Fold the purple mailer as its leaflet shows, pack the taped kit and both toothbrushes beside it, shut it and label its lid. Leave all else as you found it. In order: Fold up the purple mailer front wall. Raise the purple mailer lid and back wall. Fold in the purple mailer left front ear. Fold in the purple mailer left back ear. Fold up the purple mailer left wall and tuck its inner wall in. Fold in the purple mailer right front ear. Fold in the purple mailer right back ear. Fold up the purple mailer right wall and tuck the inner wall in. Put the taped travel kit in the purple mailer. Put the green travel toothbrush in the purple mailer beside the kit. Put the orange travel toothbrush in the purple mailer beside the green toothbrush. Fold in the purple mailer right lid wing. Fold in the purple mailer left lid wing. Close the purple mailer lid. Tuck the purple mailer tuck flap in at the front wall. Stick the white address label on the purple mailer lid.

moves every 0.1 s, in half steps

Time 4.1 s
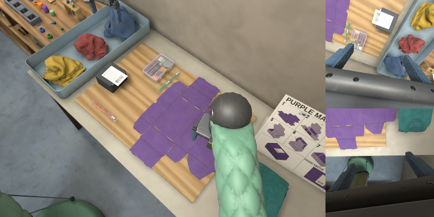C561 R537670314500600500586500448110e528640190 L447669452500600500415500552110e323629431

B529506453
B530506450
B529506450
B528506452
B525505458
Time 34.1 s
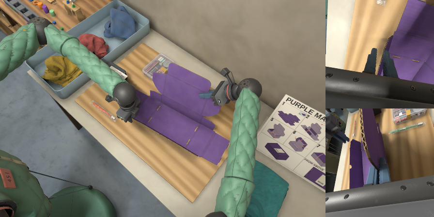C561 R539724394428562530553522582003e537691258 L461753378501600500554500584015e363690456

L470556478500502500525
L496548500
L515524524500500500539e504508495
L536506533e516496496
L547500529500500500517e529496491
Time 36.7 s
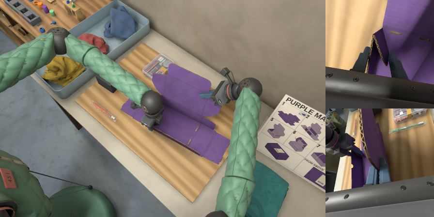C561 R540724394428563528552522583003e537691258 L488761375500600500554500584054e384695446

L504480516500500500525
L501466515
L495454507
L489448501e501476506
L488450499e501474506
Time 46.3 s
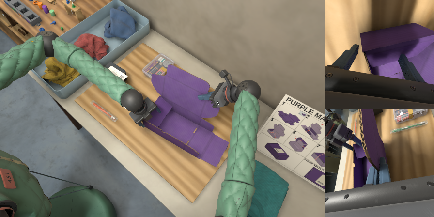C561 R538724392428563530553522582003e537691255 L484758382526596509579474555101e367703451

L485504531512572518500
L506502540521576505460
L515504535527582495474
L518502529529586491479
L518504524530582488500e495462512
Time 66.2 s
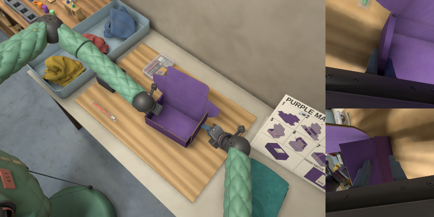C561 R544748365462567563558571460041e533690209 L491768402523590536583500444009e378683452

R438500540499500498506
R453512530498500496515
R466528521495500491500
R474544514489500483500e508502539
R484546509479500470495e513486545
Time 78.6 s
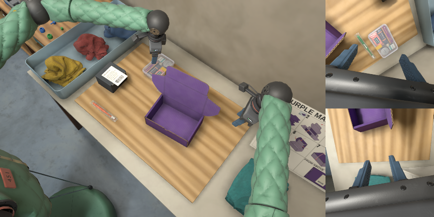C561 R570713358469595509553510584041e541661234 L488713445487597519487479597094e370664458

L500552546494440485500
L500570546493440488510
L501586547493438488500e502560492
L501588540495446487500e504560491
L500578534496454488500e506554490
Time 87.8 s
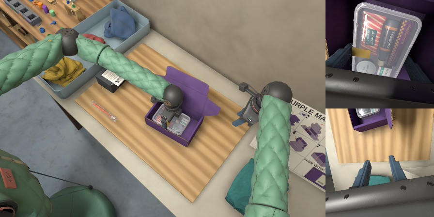C561 R570713358469595509553510584041e541661234 L509766385500600500554500584110e396690440

L497496499502500499500
L498492501505500497500
L499484503510500493500
L497480504515500490500
L497478504517500489500e511480499
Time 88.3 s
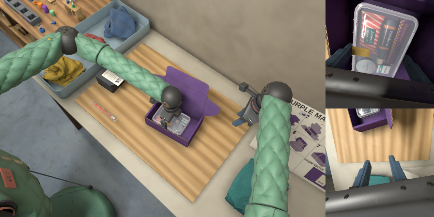C561 R570713358469595509553510584041e541661234 L509764385505600506554492584110e395688441

L499482503513500491500
L500488500507500496462
L498494501504500498500
hold
hold
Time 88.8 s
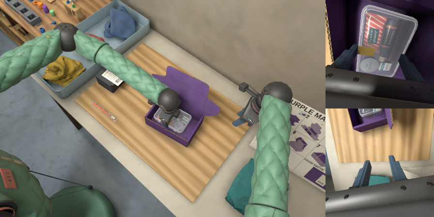C561 R571713358469595509553510584041e541661235 L509762386509599513554484583080e396685441

hold
hold
hold
L498496496508500493500
L496496497517500489500
L495498496522500486500
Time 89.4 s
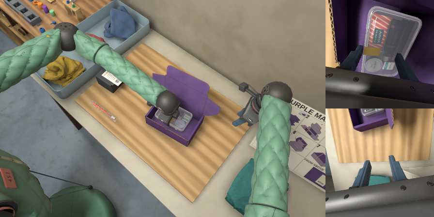C561 R570713358469595509553510584041e541661234 L509761386513597519553477582072e396684441

L495498496520500487500
L495498496513500491500
hold
hold
hold
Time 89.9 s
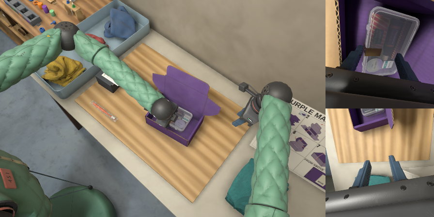C561 R570713358469595509553510584041e541661235 L509762385519594528551466579072e397683441

hold
L495486496
L492470493
L487446484
L482426476e512468498
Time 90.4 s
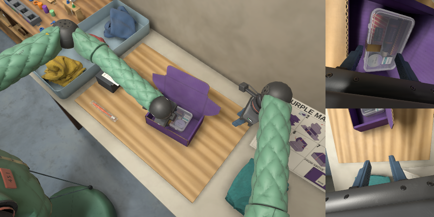C561 R571713358469595509553510584041e541661234 L507756383519594528551466579072e396681442

L480402472e512452501
L481392478500498500500e506450503
L486386496500494500500e505450502
L494386515498490501500e500452504
L498386530496484500500e493452508
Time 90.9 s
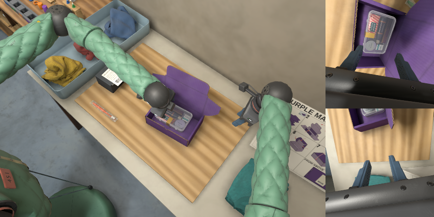C561 R570713358469595509553510584041e541661235 L504726381518594528547467582072e396665444

L501388540493480499500e494460506
L504388550493474499500e492460507
L505396556493470499495e495462503
L505412559491468500500e493474504
L504418566490464499500e491480505
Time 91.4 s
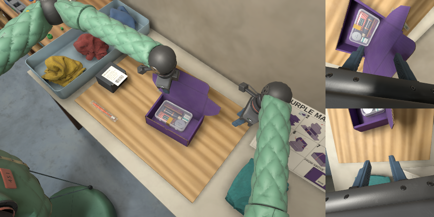C561 R571713358469595509553510584041e541661235 L506699396511596525523473594067e392654447

L504430580489458497500e493486504
L507444594487450498495e495496503
L509464602486446499500e498502501
L509490600486446499500
L508524598486446499500
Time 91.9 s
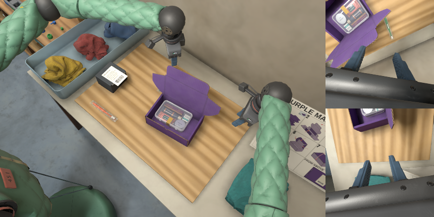C561 R570713358469595509553510584041e541661234 L509690421503599515477486596062e387651449

L509548597485448497493
L507568580489456497500
L505572568492462498500e511550494
L505578559492468498500e514544492
L504584554492470498500
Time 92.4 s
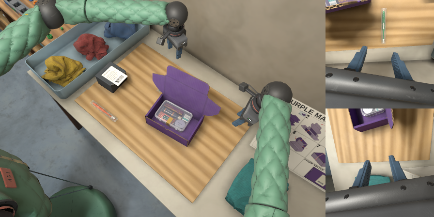C561 R570713358469595509553510584041e541661234 L512710441500600505443496582055e385662451

L504592550495472498500
L503600544495474498500
L504604537495480498500
L503612530495484498500e523562479
L501600518497490499500e523550479
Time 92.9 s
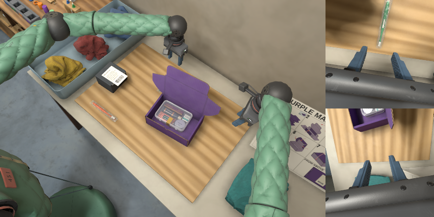C561 R570713358469595509553510584041e541661234 L514738451500600499428500570055e386677449

L499578510499494498500
L497540504
hold
hold
hold
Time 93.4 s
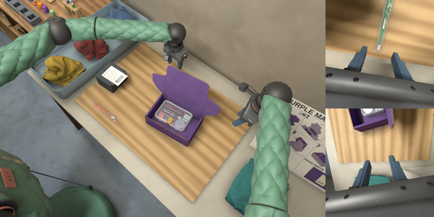C561 R570713358469595509553510584041e541661234 L514746452500600499427501568055e386682448

hold
hold
L506520511
L516544521
L521562527500498500500
L522568529500498500495
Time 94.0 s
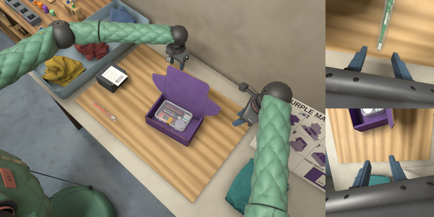C561 R570713358469595509553510584041e541661234 L517755456500600499427501568055e390686445

L516566525
L510554515502500499490e545526462
L501544506e537522468
L500532500e532520471
L497524499
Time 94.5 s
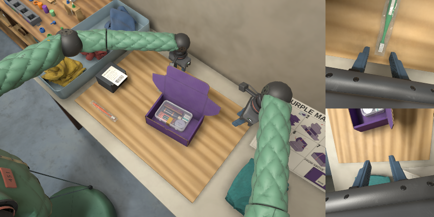C561 R570713358469595509553510584041e541661234 L520770459500600499426500568045e395692440

L498514501
hold
L497500499
L496498497500500500472
hold
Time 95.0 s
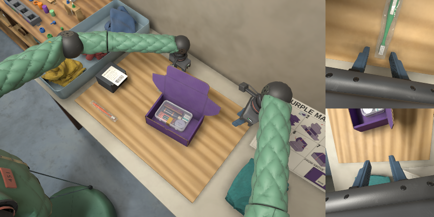C561 R570713358469595509553510584041e541661234 L520772459500600500426500568044e396693439

hold
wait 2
L496496500500500500495
L496494500
L498484501
L497470499
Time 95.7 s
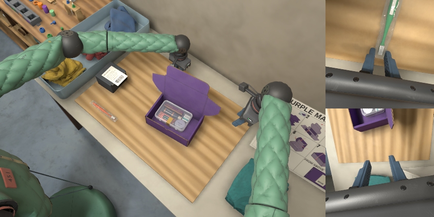C561 R570713358469595509553510584041e541661234 L520770460500600500426500568021e396693439

L497444499
L496420500
L496408500e518462499
L497414499e516464496
L498442501e519482490
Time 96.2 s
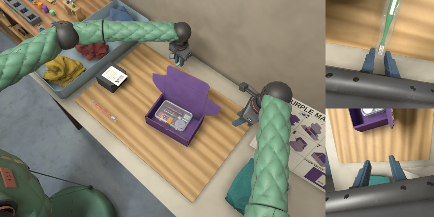C561 R570713358469595509553510584041e541661234 L520750460500600500426500568021e393684443

Le525500484
hold
hold
hold
hold
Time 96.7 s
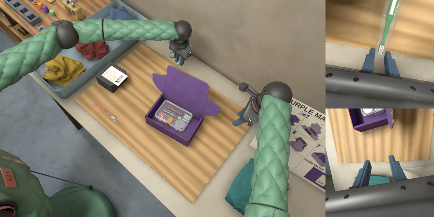C561 R571713358469595509553510584041e541661234 L520750460500600500426500568021e393683443

L495494498
hold
L496496500
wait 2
L496464497
L497428495499502498500
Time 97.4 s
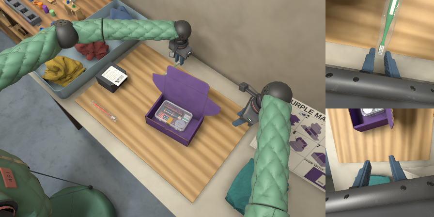C561 R571713358469595509553510584041e541661234 L520748459500600500426500568021e393682444

L498394488499504498500
L496388480500508500500e520452496
L499380473500512500500e524442494
L498380467498514501500
L499390460498516501500
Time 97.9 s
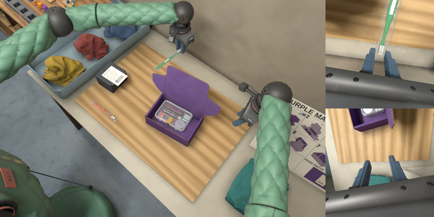C561 R570713358469595509553510584041e541661234 L520719454501600499432501574021e392668447

L500396457498516501500
L498400451497520499500
L497402449497520499500e528458485
L498412446498522501500
L500410441500524500500
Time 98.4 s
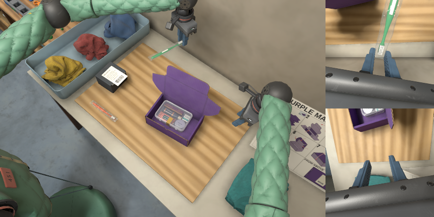C561 R570713358469595509553510584041e541661234 L520693441500600498446502584021e394656446

L501418434497526499500
L499418430497528499500
L499422419497534499500e534466475
L499428405497538499500
L500452400497538499500
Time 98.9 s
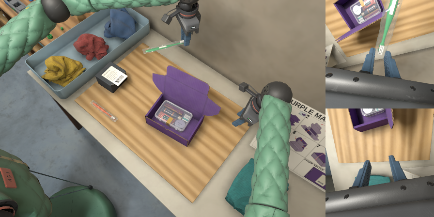C561 R570713358469595509553510584041e541661234 L521673421500600496473504596021e398647442

L501476397496540500500e538472470
L501510397496542500500e533480473
L500530395497544499500
L500550402497540499500
L501556413496534500500
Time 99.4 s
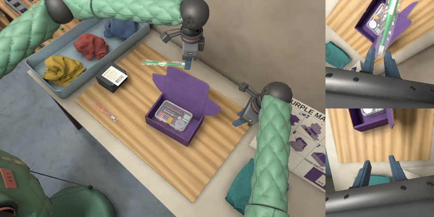C561 R570713358469595509553510584041e541661234 L522677393499600494511506599021e404645438

L500566425496530500500
L499570435497526499500
L499580439499524498500e530552479
L498590442499522498500e527550479
L498600446497522499500
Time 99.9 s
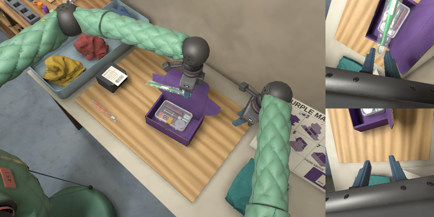C561 R571713358469595509553510584041e541660234 L523698375497600493535508593021e410657434

L498608451498520501500
L500608457500518500500
L499610464499514498500e519566476
L497610474499510498500e514562479
L497608481500508500500e511582474
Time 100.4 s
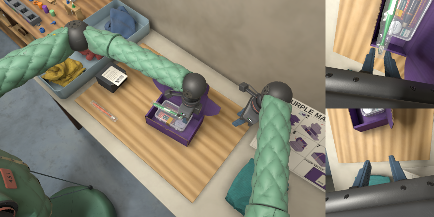C561 R571713358469595509553510584041e541661235 L523728365496600492548509587021e413673430

L497610490500504500500
L500606496
L498590501499498498500
L495574498500496500500
L493554495
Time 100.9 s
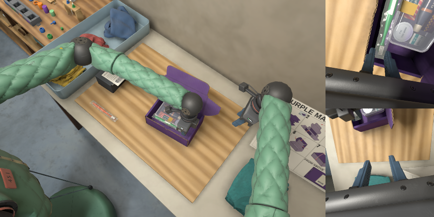C561 R571713358469595509553510584041e541661235 L523753363496600492549509587021e413690426

L493544492e509524484
L495540496501502497500
L497536499
L498534501500506500500
L498532501500508500500
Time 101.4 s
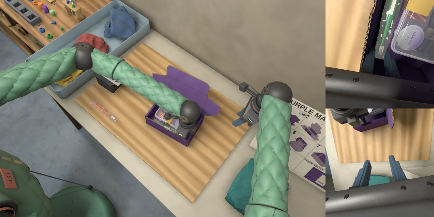C561 R570713358469595509553510584041e541661235 L523766362496600492551509586021e412696425

L498524501500508500500
L498514501500506500510
L498504501500504500507
hold
hold
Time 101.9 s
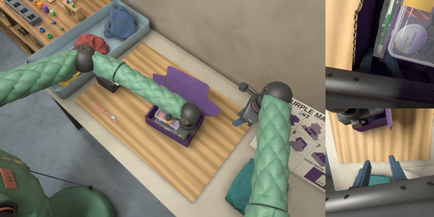C561 R570713358469595509553510584041e541661235 L523770363495600492555509583028e413698424

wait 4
L500498500
hold
L498496501
hold
hold
L497486499
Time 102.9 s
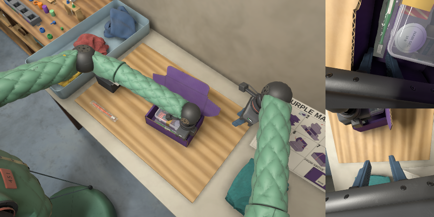C561 R570713358469595509553510584041e541661235 L523770363495600492555509583028e413698423

L498472501
L499440503
L500412504e513460502
L500390504e515444506
L496390502
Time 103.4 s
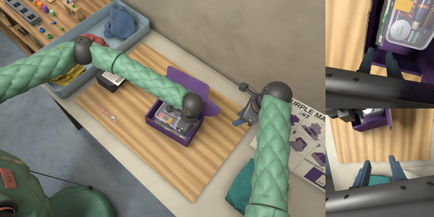C561 R570713358469595509553510584041e541661235 L524750364496600493555509583028e413688426

L492430502
L486472503
L475498509500500500500
L464500513
L449498516502502499500
